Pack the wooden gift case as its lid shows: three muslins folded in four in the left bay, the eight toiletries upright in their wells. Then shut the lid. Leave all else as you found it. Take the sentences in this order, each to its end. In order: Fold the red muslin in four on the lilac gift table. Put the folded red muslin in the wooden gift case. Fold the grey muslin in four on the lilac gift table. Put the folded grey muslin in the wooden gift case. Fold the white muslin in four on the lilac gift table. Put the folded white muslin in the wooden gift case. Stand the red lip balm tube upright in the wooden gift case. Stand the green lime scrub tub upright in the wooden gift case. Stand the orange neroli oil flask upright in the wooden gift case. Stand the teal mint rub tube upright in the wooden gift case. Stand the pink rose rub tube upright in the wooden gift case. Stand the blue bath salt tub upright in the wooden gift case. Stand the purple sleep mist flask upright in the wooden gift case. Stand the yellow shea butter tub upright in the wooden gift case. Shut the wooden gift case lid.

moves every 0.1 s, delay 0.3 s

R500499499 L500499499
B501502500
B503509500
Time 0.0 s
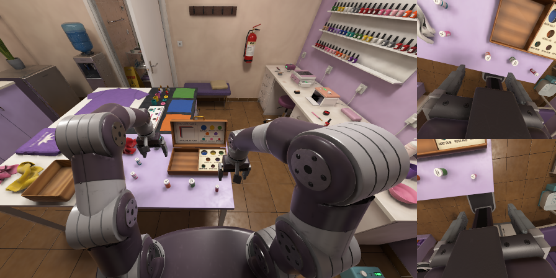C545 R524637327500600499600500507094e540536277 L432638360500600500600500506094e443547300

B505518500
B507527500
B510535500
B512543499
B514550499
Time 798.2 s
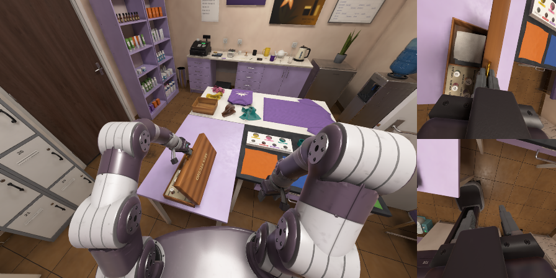C545 R564658314500600500600500510056e552540282 L469656379538587532592470473008e448560309

L496499500501500499500
hold
hold
hold
hold
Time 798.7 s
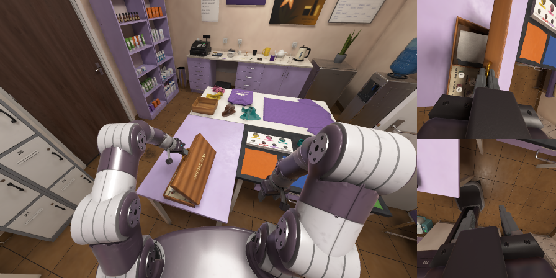C545 R564658314500600500600500510056e552540282 L465658380541586532591467474008e445562311

L497499500500500500500
L494501501500500499500
L490504502500500498500
L487506503500500497500
L486508503499500496500
L485509503499500496500
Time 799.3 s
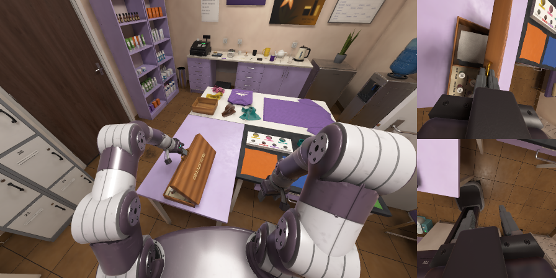C545 R564658314500600500600500510056e552540282 L462660381543585531590464474008e444564312

L485510503500500497500
L486511503500500497500
L487511503500500497500
L487512503500500497500
L487512503500500497500
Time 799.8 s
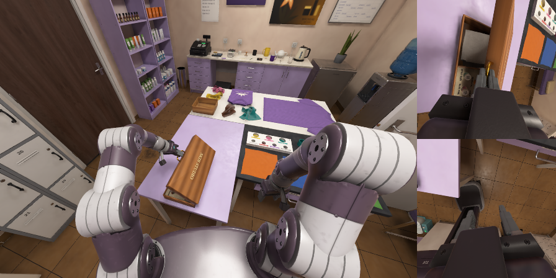C545 R564658314500600500600500510056e552540282 L455666383548583530587458475008e438571317

L488513502500500497500
L489513502500500498500
L489514502500500498500
L490514502
L491514502500500499500
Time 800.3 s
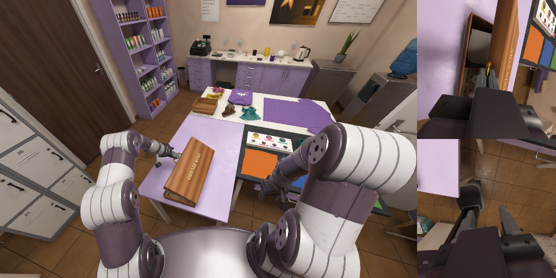C545 R564658314500600500600500510056e552540282 L449674385553580528585453476008e432580321

L492514501500500498500
L492514501
L493513501501500499500
L494512500501501499500
L495511500500501499500
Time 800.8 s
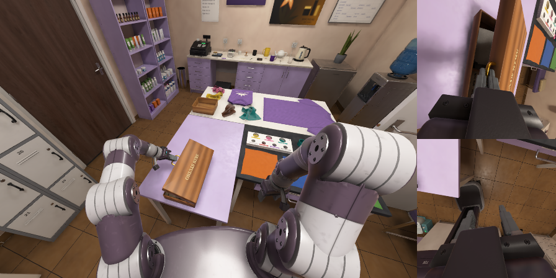C545 R564658314500600500600500510056e552540282 L444683386555579528583450477008e428589324

L495511500500500499500
L496511500501500499500
L496510500
L497509500501501499500
L497509499
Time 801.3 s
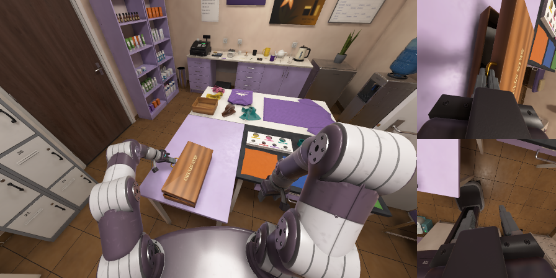C545 R564658314500600500600500510056e552540282 L442690387557578527582448477008e425597325

L498507499
L498506499
L499504499500501499500
L499502499
hold
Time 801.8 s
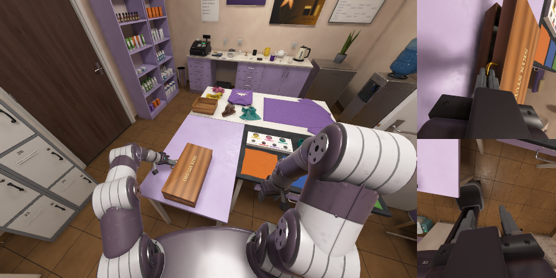C545 R564658314500600500600500510056e552540282 L441696387558577527582447477008e424602326

hold
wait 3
L499499499
L499501499
L499502499
L499502499
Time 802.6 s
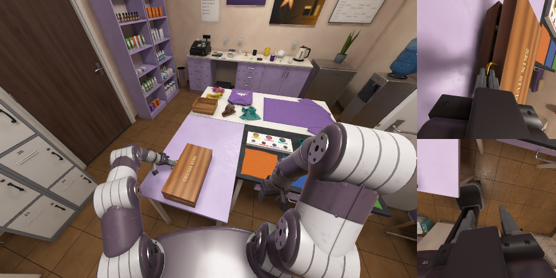C545 R564658314500600500600500510056e552540282 L440697388558577527581446477008e424603326

L499501499
L499501499
L499501499
L499501499
L499501499
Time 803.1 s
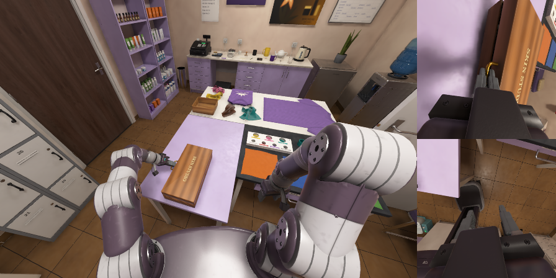C545 R564658314500600500600500510056e552540282 L440699388558577526581446477008e423605327

L499502499
L499502499
L499501499
L499501499
L499502499
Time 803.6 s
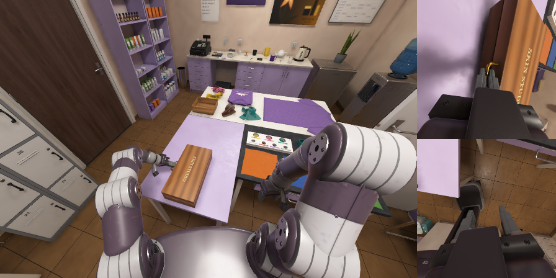C545 R564658314500600500600500510056e552540282 L440700388558577526581446477008e423607327

L499503499
L500499500500500500500
L500499499
hold
hold
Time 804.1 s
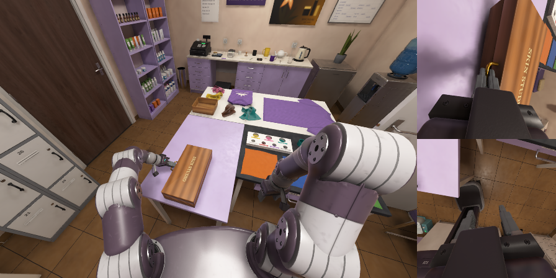C545 R564658314500600500600500510056e552540282 L440700388558577526581446477008e423607327

hold
hold
L499499499501501500510
L499499499501501500507
hold
L500500499501500500500
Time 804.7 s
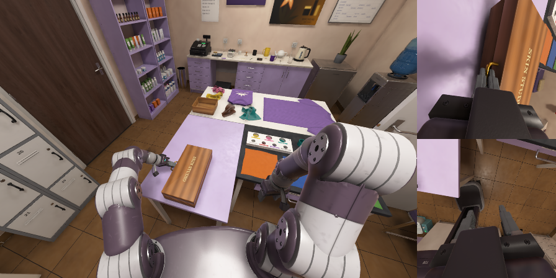C545 R564658314500600500600500510056e552540282 L440700388558577527581446477015e423607327

R500499499500500500510
L501499499
hold
hold
R501500499500500500509
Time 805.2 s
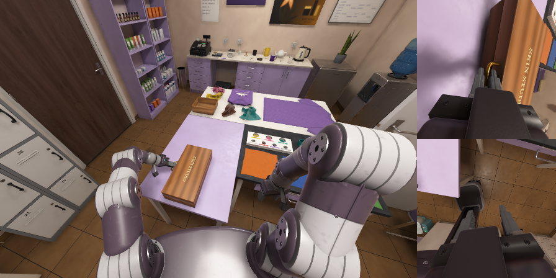C545 R564658314500600499600500510066e552540282 L440701388558576527581446476015e423607327

L499497499
R500499499500500500510 L498496499
L496493498
R500499498500500500509 L494490497
L492489495
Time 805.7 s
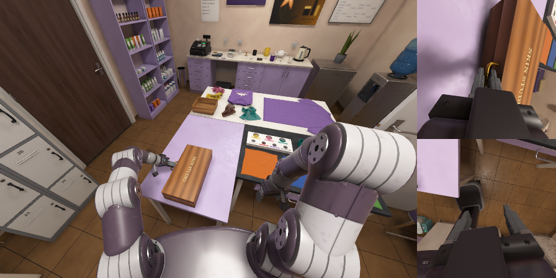C545 R564658314500600499600500509085e552540282 L439700388559576527581446476015e423607326

R500500499 L492488494500500501505
L490486493501502503500
L489486491502503505509
L487486490504505508500
L485485487505506510506
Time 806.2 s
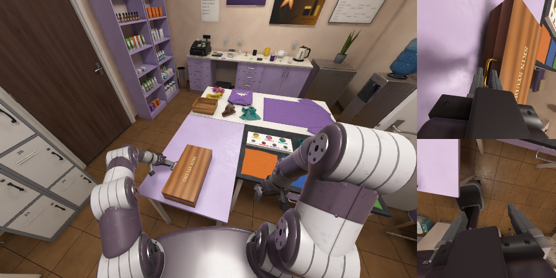C545 R564658314500600499600500509094e552540282 L435694385557577527582448475020e421601324

L483483484505506511500
L481482482505506512507
L480482480505506512500
L481482479505507511507
L481482477505507511500
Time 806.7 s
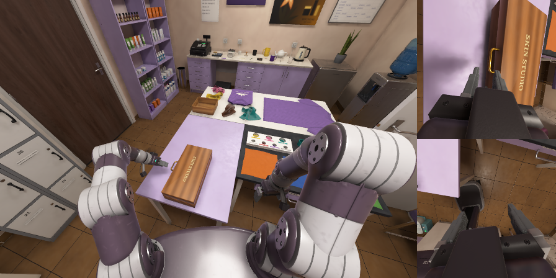C545 R564658314500600499600500509094e552540282 L426686378545584530587467463040e420587318

L481482477505506512507
L482482476505506512500
L483483476504506511507
L485485476501502509500
L486486475498498507508
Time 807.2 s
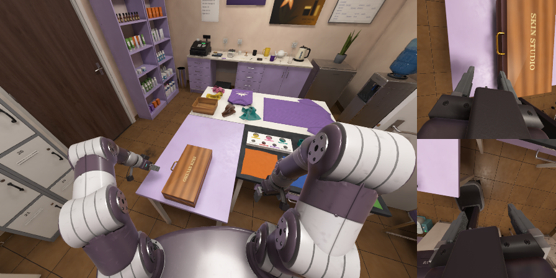C545 R564658314500600499600500509094e552540282 L415676366529589534586491450054e421572307

L487487474495493505500
L488487473493490504507
L488487472492489503500
L488488471492489502508
L488488471492488503500
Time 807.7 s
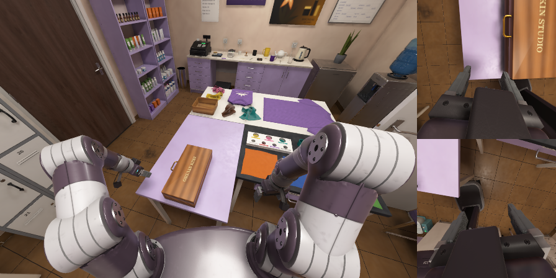C545 R564658314500600499600500509094e552541283 L407669353516593532590500456076e423562297

L489488470492488503507
L490489469492489503500
L491490470492489502503
L493493476494491502500
L496496484495494501500
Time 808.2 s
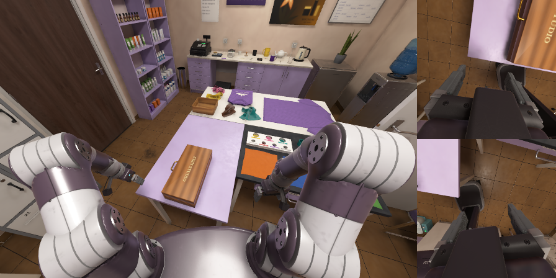C545 R564658314500600499600500509094e552541283 L401662337505598521597500477091e425553289

L498497492497497501500
L499498497
hold
hold
hold
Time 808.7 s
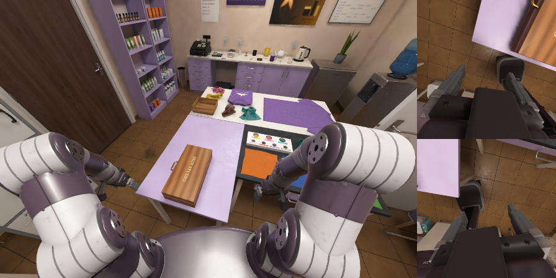C545 R564658314500600499600500509094e552540283 L399660329501599515599501486094e426550286

hold
L501500500
hold
L501499499
L501499499
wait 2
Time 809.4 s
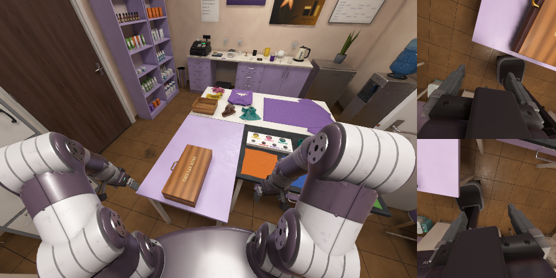C545 R564658314500600499600500509094e552540283 L399660329501599515599501486094e426550286

hold
hold
hold
hold
hold
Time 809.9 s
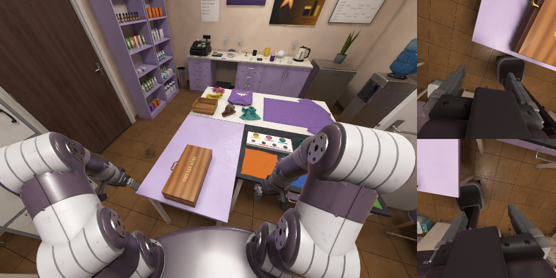C545 R564658314500600499600500509094e552540283 L399660329501599515599501486094e426550286

done
